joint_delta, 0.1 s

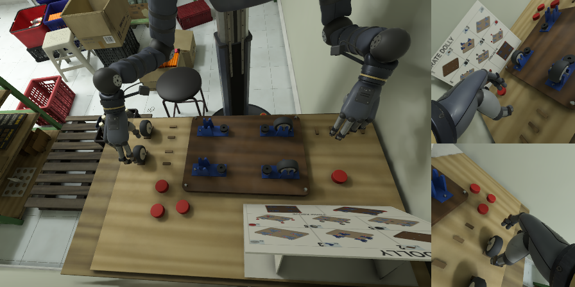R joints -11 15 40 116 29 -79 -12, 375 -485 948, 1 1 -100, 96 -29 1, 80, tips 15 0 124, 24 94 125, 6 94 125, -10 40 66, -21 39 59. L joints 20 12 -13 105 33 -87 -21, 526 129 993, 0 0 -100, -73 69 0, 46, tips 16 -16 124, 24 -77 126, 6 -78 126, -10 -40 66, -21 -39 60. Torso joints 842. Camera 801 -253 1548, -51 4 -86, 25 96 -11

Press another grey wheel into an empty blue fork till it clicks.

R494500506506489498505500t500499500i500500500m500500500r500500500l500500499 L500500500500500500500501t500500500i501499499m500500500r500500500l500500500
